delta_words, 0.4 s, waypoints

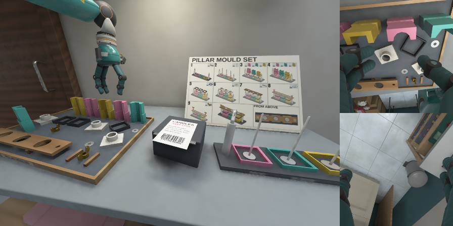R 400 -96 -138, 0 100 0, -42 0 91, 126, tips 0 -75 146, 12 74 147, -12 74 147. L -220 79 428, -3 99 -12, 92 -1 -38, 62, tips 0 40 145, 12 -39 147, -12 -39 147. Base. Head 40 22. Camera 221, 0 37 93, 100 0 0

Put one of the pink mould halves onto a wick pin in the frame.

R right 0 L left 124 down 20 away 60 tipnear 2 cw 4 open 1t500499500i500500500m500500500
